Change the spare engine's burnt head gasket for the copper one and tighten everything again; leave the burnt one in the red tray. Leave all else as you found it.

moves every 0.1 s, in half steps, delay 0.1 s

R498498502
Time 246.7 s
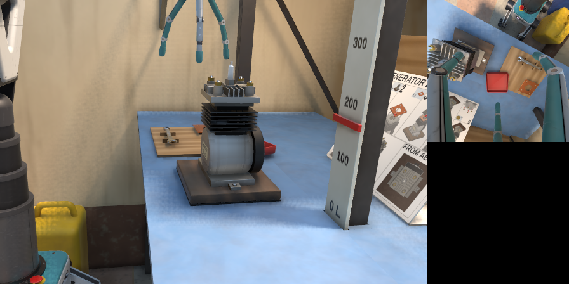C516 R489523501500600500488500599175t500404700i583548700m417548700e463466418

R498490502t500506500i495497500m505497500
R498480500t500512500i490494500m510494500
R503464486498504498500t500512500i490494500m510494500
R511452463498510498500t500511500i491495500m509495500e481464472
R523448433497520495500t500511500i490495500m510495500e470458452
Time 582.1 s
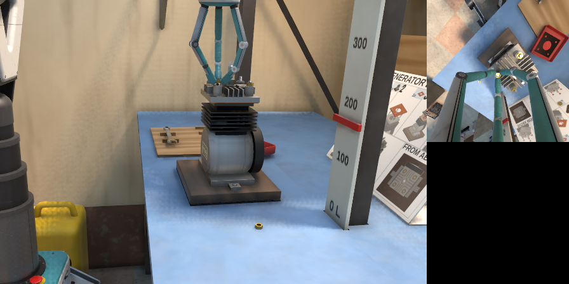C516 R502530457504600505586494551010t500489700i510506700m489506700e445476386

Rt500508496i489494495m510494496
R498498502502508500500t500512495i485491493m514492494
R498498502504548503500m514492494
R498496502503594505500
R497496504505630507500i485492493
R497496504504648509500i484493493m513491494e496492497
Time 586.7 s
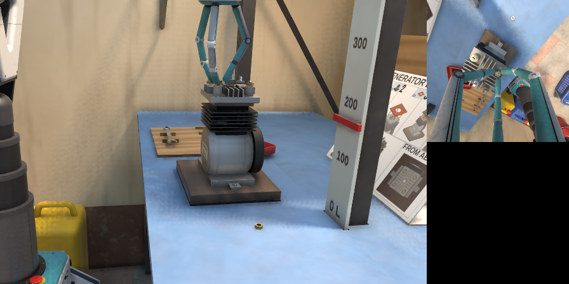C516 R502530457503600506407505464019t500484699i513508699m486508699e444473386

R497496504494344491500
R498498502496344491500
R498498502496344491500e497506495
R496498501496344491500
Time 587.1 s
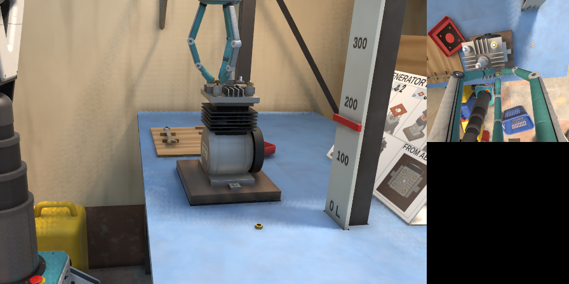C516 R502530457503600505467506406019t500484699i513508699m486508699e445474386

R498496502494344491500
R498498502494344491500
R498498502494346491500
R498498502496346491500e498504498
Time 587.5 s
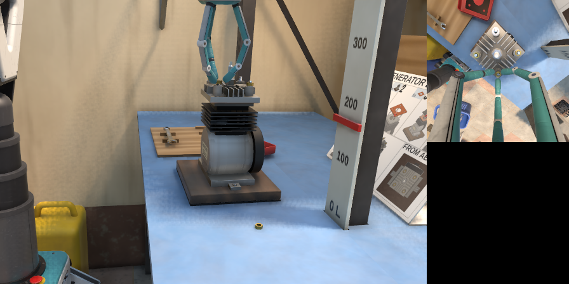C516 R502530457504600505552503414019t500484699i513508699m486508699e445474386

R497498504496344491500
R497498504494344491500t500502500i498499500m502499500
R497502504494344491500t500504500i496498500m504498500
R498504502494352491500
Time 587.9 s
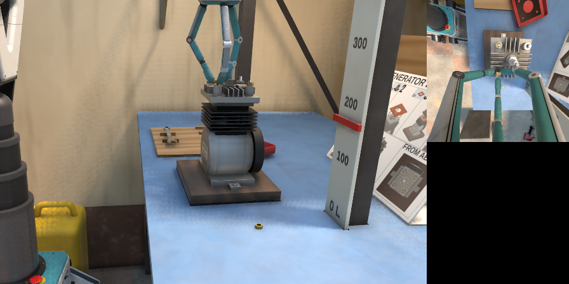C516 R502530457504600506599497484018t500485699i513508699m487508699e445475385

R498504502495394495500t500504500i497498500m504497500
R498502502496440497500t500502500i497498499m503498499
Rt500506497i491495496m509495496
Rt500510496i486491494m514492494
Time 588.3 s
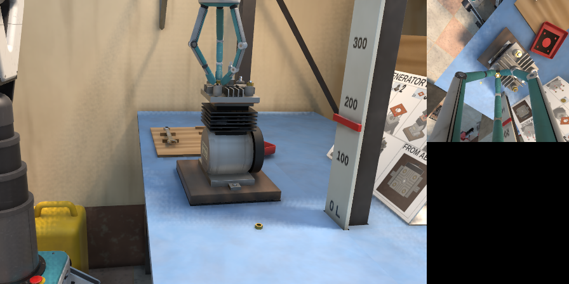C516 R502531457504600506587494549011t500488699i510506699m489506700e445477386

Rt500510496i486491494m515492494
hold
R498498502502526500500
R498498502504572503500e495494495
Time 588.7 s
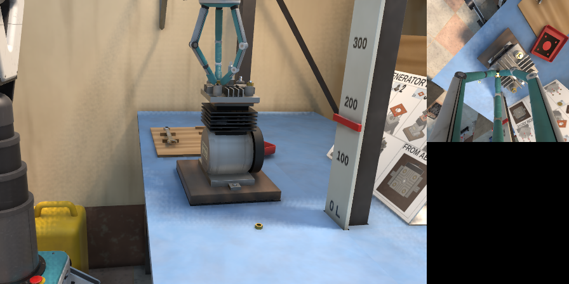C516 R503531457504600505586494551008t500490698i509505699m490506699e445477386

R498498502505616507500i487493494
R498498502504642509500
R497498504504650509500t500508497i487494495m511493495
R495498503504654509500t500509497i486493494m513492494
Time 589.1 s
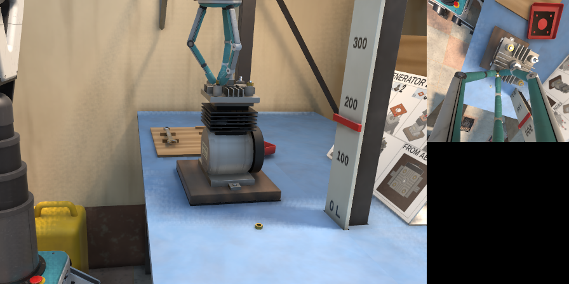C516 R503531457504600506600496502008t500490698i509505699m491506699e445476386

R496498501507654507500e495494495
R496498501507656507500
R496498501507656507500m512491495
R495498503506656509500
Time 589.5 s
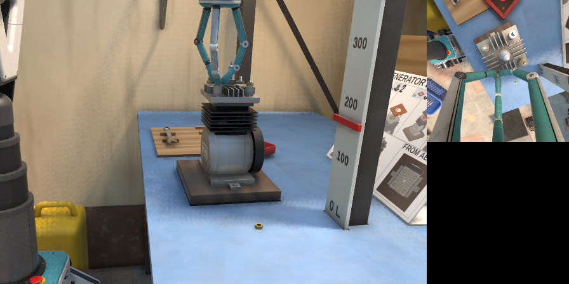C516 R503531457504600506567502425008t500490698i509505699m491506698e444475385

R497498504504656509500
R497498504504656509500e500496500
R497498504504654509500i484494494
R495496503506654509500
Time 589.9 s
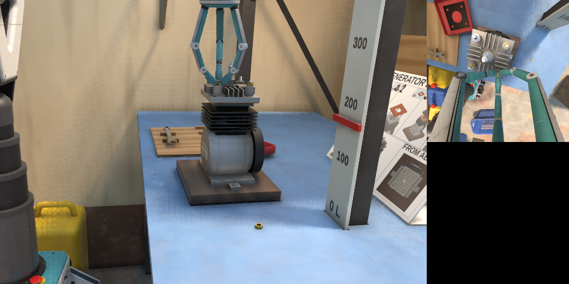C516 R503531457504600505485506401008t500490698i510505698m491506698e445475386

R496498501507656507500
R495498503507656507500e496494497
R497498504504656509500
R497498504504656509500
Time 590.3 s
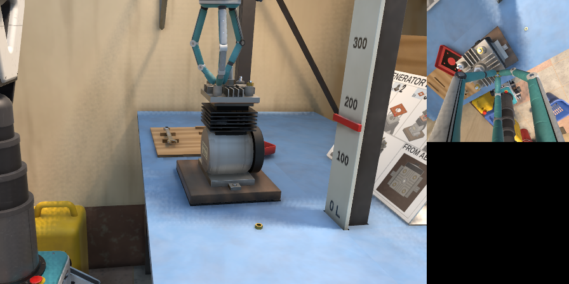C516 R503531457504600506415506448008t500489698i509505698m491505698e444474385

R497498504506656509500
R497498504506656509500
R497498504507654507500e496492497
R497498504504654509500
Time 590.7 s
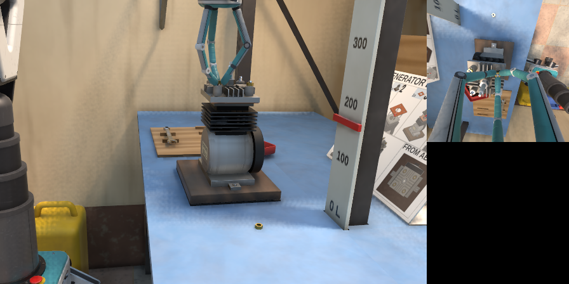C516 R503531457504600506405502532008t500489698i509505698m491505698e444473385

R497496504504654509500
R497498504506656509500i487493495m513493495
R497498504505630507500t500505499i493497498m507497498
R497498504503584505500t500501500i501500500m500501500
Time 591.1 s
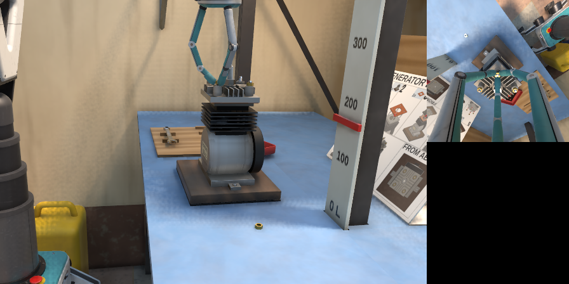C516 R502531457503600506463496593008t500489698i508505698m490505699e444471385

Rt500499500i501501500m499500500
R498498502t500499500i501501500m499501500
Rt500499500i501501500m499500500
hold
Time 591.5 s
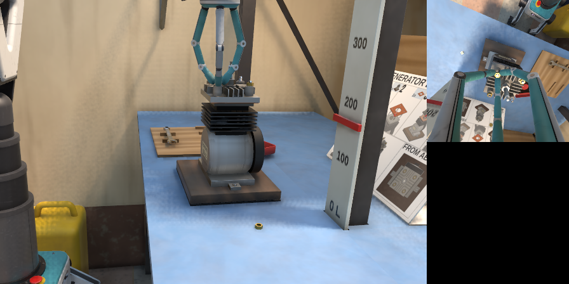C516 R502531457503600506498494600012t500487699i510506699m489506699e444471385

R498494502498474498500
R498490502497428495500
R498490502495384493500e498502498
R498492502496360491500e498502498
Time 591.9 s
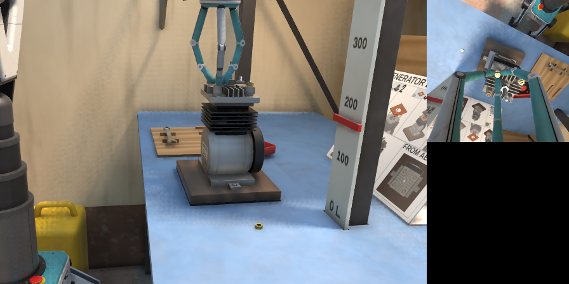C516 R502531457504600506486495599013t500487699i511506699m488506699e444472385

R498494502494350491500e498502498
R498496502494346491500
R498496502494344491500m500501500
R498498502494344491500t500499500i501501500m499501500
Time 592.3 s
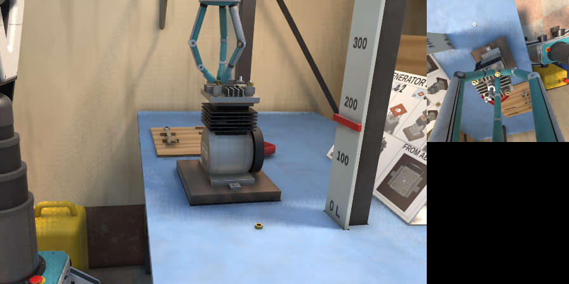C516 R503530457504600506419500558013t500487699i511506699m488506699e444472385

R498498502494344491500i502501500m498502500
R495498503494344491500t500498500e497506495
R497498504494346491500i502501500
R498496502496346491500i501501501
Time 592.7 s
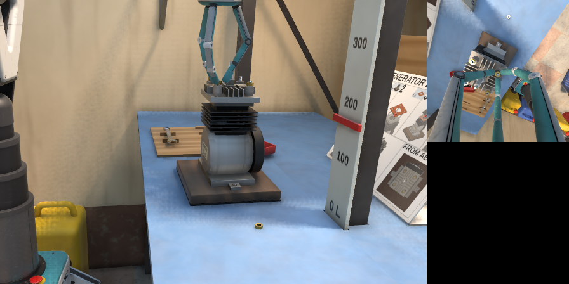C516 R502530457504600505403505475017t500485699i512507699m487507699e444473385

R498496502496346491500
R498498502494344491500e498504498
R498498502494344491500
R498498502494344491500
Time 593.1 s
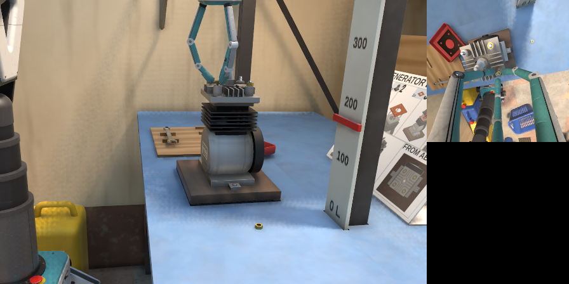C516 R502530457504600506457507410018t500484699i514508700m486508699e444474385

R498498502494344491500
R498498502494344491500
R498496502494344491500
R495496503494346491500e498504498
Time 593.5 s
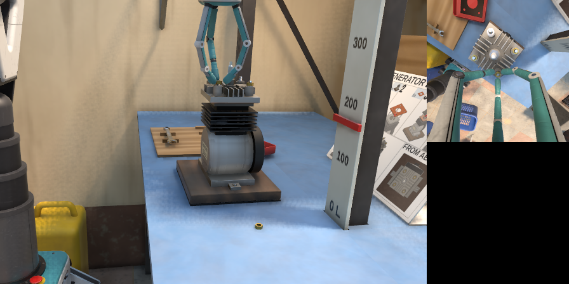C516 R503530457504600506551503414018t500484699i513508700m486508699e445475385

R497498504493346493500
R498498502493344493500
R498500502493344493500t500504500i496497500m504498500
R498504502496344491500e497508495
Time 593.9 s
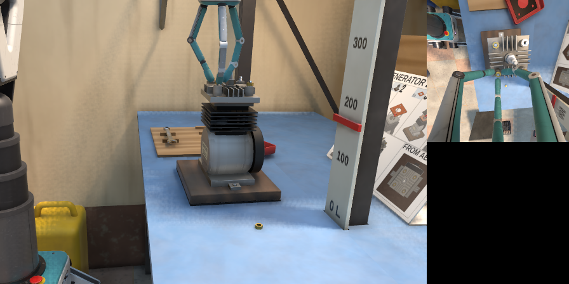C516 R502530457504600505596498473018t500484699i513508700m486508699e445475386

R497506504495370493500t500504500i498496500
R498504502497416495500t500501500i498498499
Rt500504498i492496497m508496497
Rt500509496i487493494m513492494
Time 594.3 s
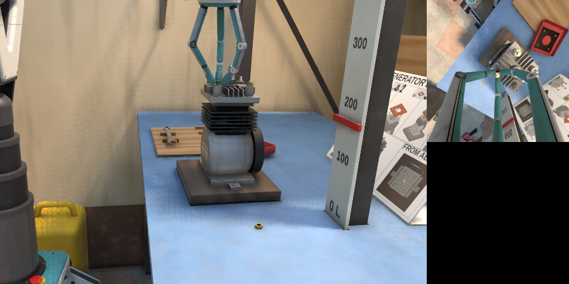C516 R502531457504600506589494546012t500488699i510506700m489507700e445476386

R498498502
Rt500506498i490495496m509494496
R498496502500508500500
R498496502502550502500i490496497
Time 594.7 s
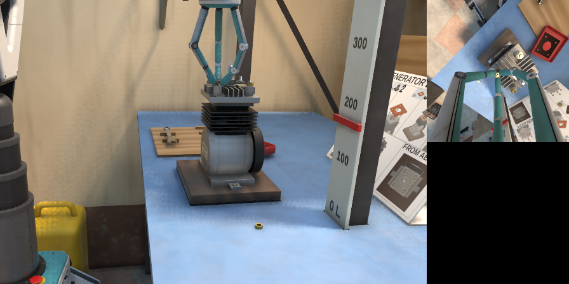C516 R502531457503600506586494551009t500490698i509505699m490506699e445476386

R498496502503596505500
R498498502505632507500e495496495
R498498502505648507500
R498498502504652509500t500507498i488495495m510493496
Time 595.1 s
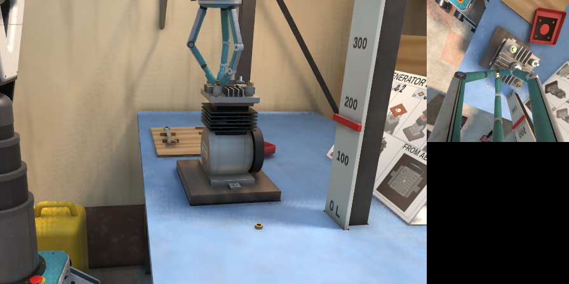C516 R503531457504600506599496512009t500489698i509505699m490506699e445476386

R498498502506654509500t500508497i486494494m512492495
R498498502506654509500t500509497i485493494m513491495
R496496501507656507500e493496493
R496496501505656507500
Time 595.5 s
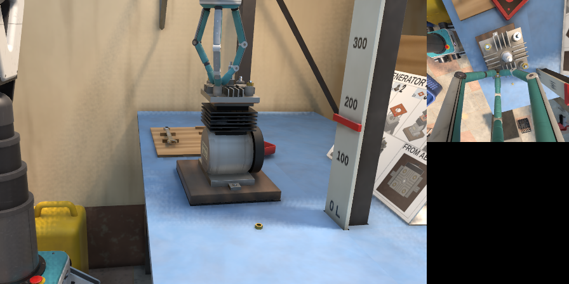C516 R503531457503600506567502425008t500489698i509505699m490505698e445476385

R495496503504656509500
R495498503506656509500
R495498503506656509500
R495498503506656509500e496492497
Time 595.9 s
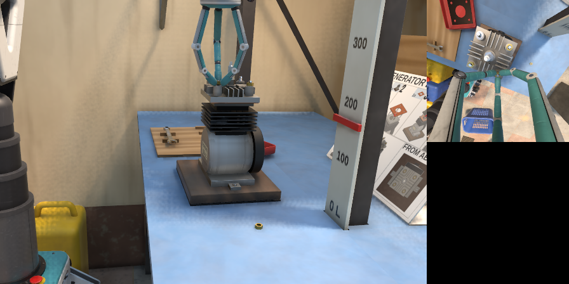C516 R503531457504600505496506400008t500489698i509505699m490505699e445475385

R495496503504654509500
R495496503504654509500
R495498503505654507500
R497498504507656507500
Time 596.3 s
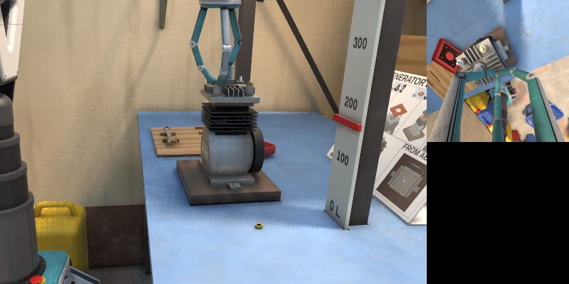C516 R503531457503600505421506439008t500489698i509505699m491505699e444474385

R497498504507656507500
R497498504506656509500e500496500
R497498504506656509500
R497496504504656509500
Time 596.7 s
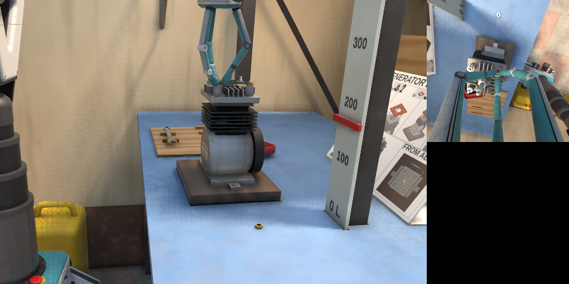C516 R502531457504600506402503521008t500489698i509505699m490505699e444473385

R497496504504656509500
R497498504506654509500e496494497
R497498504507648507500t500507497i490495496m511495495
R497498504505608505500t500503499i497498499m503498499
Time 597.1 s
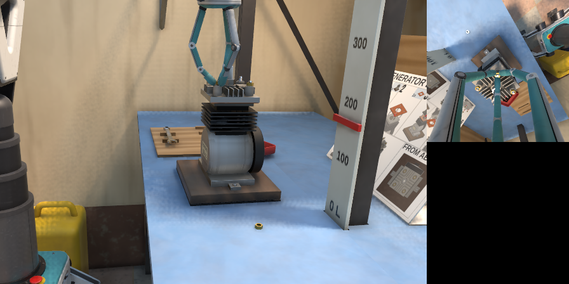C516 R502531457504600505453497588008t500489698i508505699m490504699e444472385

Rt500499500i501500500m499500500
Rt500499500i501501500m499501500
Rt500498500i501502500m499501500
Ri501501500m499501500
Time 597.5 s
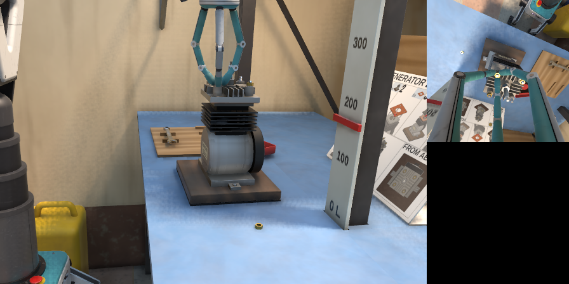C516 R502531457504600506498494600012t500487699i510505699m488505699e444472385

R498496502498492500500
R498492502496452497500
R498488502497406495500
R498490502495370493500i502501500m499501500
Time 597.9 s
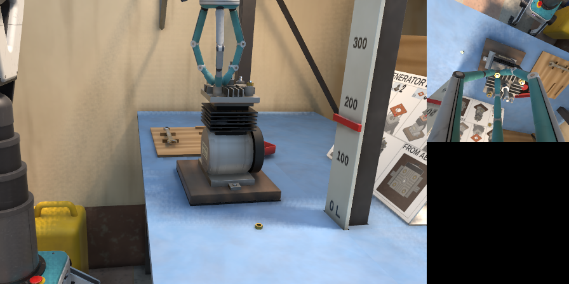C516 R502531457504600505492495600014t500486698i511506699m488506699e444471385

R498492500496352491500t500499501i503502500e498502498
R498496502494346491500
R497496504494344491500m498502501
R496498501494344491500
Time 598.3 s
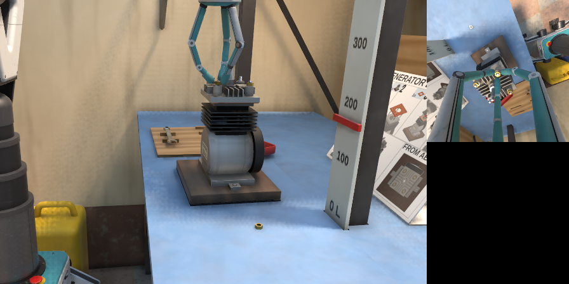C516 R503530457504600506425499566017t500485699i513508699m487507699e444472385

R498498502494346491500
R498498502494346491500t500499500
R498496502494346491500e498502498
R498496502494344491500
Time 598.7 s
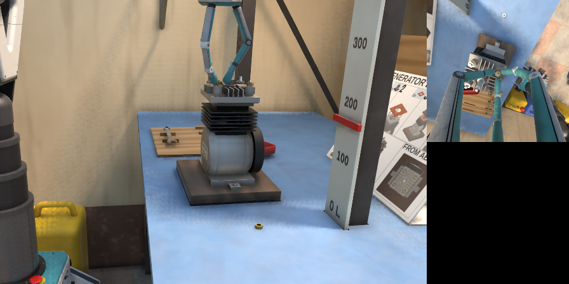C516 R502530457504600506401504486018t500485699i514508699m486507700e444473385

R498498502494344491500
R498498502496344491500i500500501
R498498502496344491500
R498498502494344491500
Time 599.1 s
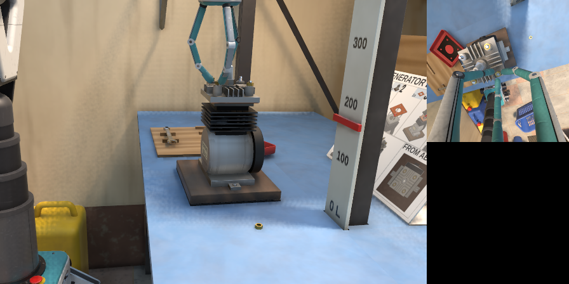C516 R503530457504600506448507415019t500484699i514508699m486507700e444474386

R498498502494346491500e498504498
R495496503494346491500
R495496503494344491500
R498496502494344491500
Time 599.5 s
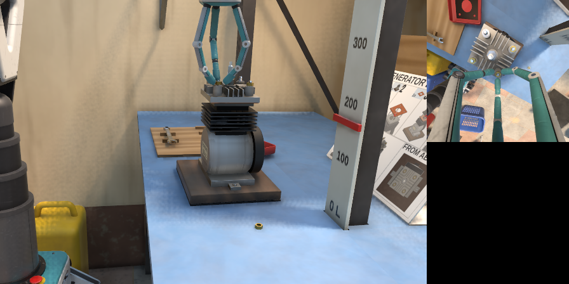C516 R503530457504600505531504405019t500484699i514508700m486507700e445475386

R498498502494344491500
R498498502493344493500e498504498
R498498502493344493500t500503500i497498500m503499500
R498502502493346493500t500505500i495497500m505498500
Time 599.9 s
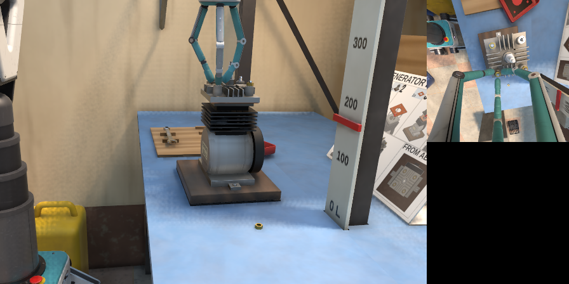C516 R502530457504600505593498463019t500484699i514508700m486507700e445476385

R498506502495354493500t500505500i495497500
R497506504497394493500t500501500i498499499m502499499
R498504502499440496500t500504498i493496496m508496496
Rt500509496i487493494m513492494
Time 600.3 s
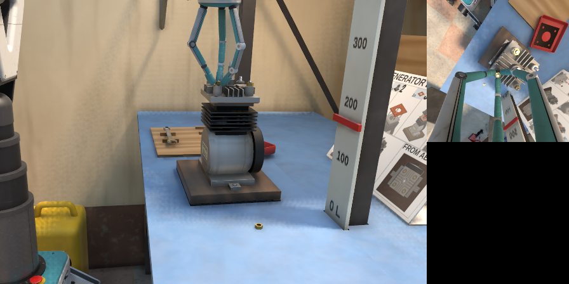C516 R502531457504600506589494545012t500488700i510506700m489506700e445477385

R498498502498492500500t500511496i485491494m516491494
Rt500508497i488493495m513493495
Rt500505498i490494496m510494496
R497496504500500500500
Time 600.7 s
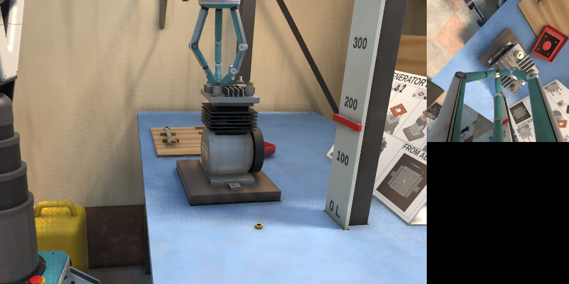C516 R502531457504600505586494551008t500490698i509505699m490506699e445477386

R498496502502526500500t500506498i490495496
R498496502503572505500e495494495
R498498502505616507500
R498498502505642507500
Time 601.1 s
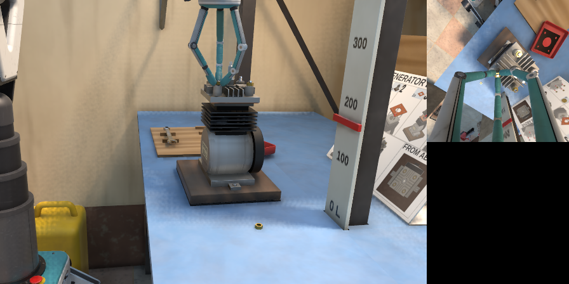C516 R503531457504600506592494539009t500489698i509505699m490506699e445477386

R497498504505650507500
R496496501504654509500t500508497i488494495m512492495
R498498502506656509500t500509497i486494495e498498498
R498498502506656509500t500510496i485493494m514491494
